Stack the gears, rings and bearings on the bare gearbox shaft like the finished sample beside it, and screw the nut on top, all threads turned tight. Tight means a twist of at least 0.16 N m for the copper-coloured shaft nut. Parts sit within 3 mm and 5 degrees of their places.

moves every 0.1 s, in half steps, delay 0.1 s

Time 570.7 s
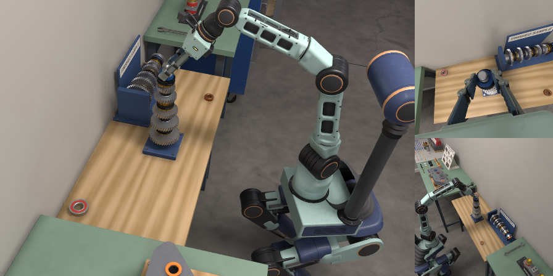C543 R486696540441580510516500599040e607674517

hold
hold
R500498500
hold
R506494496499500502516
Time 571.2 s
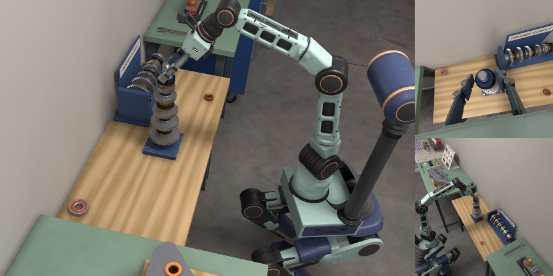C543 R486697540442581510515499599058e607674517

R518484491
R533482478
R545488462
R551500445500498500500
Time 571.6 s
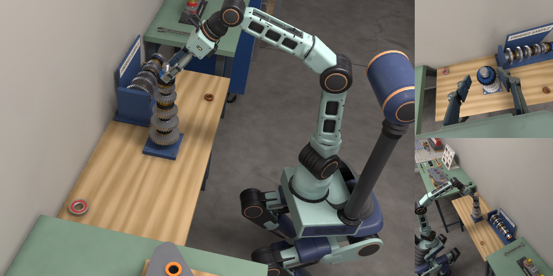C543 R490694537441580509516500599074e612673519

R551510427500494500500
R526526417500492500500
R491542413499490497500
R459554418499488497500
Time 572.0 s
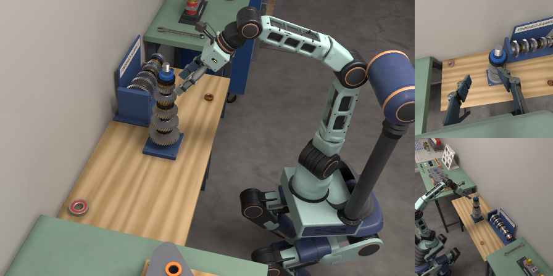C543 R499697520440579507511500599074e622673525

R442558423498486499500
R435554433500486500500
R430556438500486500500
R427554440500484500500
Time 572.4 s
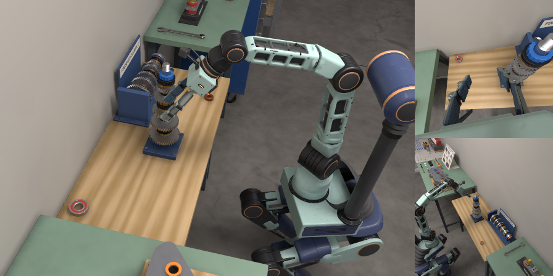C543 R486710504441580501501499600074e611673515

R425552444499484502500e437514443
R424554446499484502500
R420552444499482502500
R418554449499484502500
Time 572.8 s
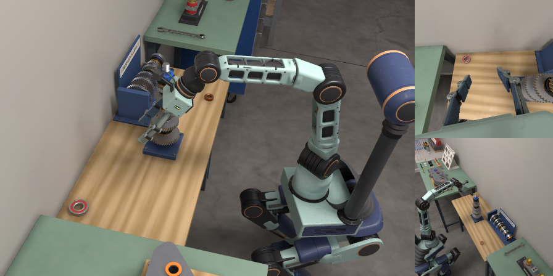C543 R472720492441581495491500600074e600676506

R420554448499484502500
R421556447499484502500
R420558448499484502500
R423558448499484502500
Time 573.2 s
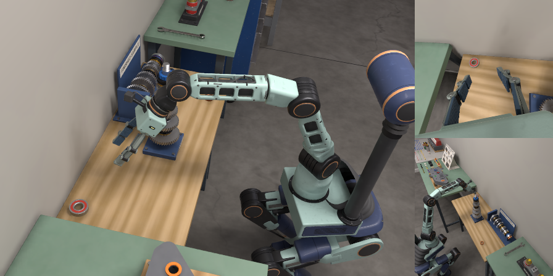C543 R452734479443581487477500597074e578687497

R426560451499486502500
R428564452499488502500
R432564456499490502500
R443560462499492502500
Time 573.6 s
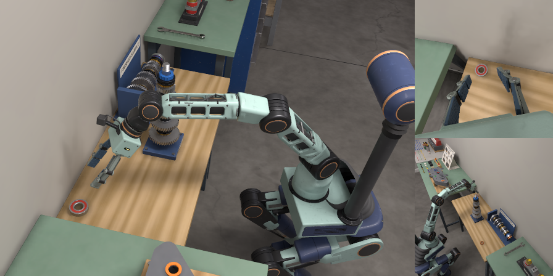C543 R437748469445581481468500595074e560702494

R456558472499494502500
R469548481499496502500
R483538490499498502500
R494524495
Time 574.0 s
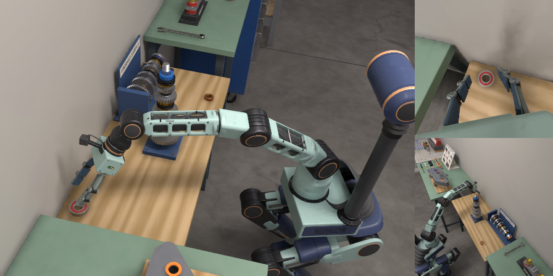C543 R428759464445581479465500594074e553710493

hold
hold
hold
hold
